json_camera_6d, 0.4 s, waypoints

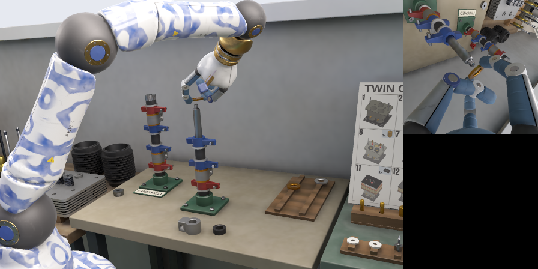R -5 -80 1001, -38 58 72, -52 -78 36, 38, tips 0 28 102, 21 12 147, -26 12 148. Base. Camera 1268, -9 -96 -28
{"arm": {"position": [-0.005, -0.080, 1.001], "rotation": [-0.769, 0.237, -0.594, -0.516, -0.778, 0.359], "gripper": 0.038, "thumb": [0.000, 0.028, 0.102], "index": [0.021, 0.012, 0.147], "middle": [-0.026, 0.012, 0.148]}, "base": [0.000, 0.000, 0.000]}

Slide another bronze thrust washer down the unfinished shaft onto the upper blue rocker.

{"arm": {"position": [-0.005, -0.056, 1.004], "rotation": [-0.762, 0.266, -0.590, -0.501, -0.820, 0.276], "gripper": 0.023, "thumb": [0.000, 0.028, 0.103], "index": [0.014, 0.011, 0.145], "middle": [-0.019, 0.011, 0.147]}, "base": [0.000, 0.000, 0.000]}
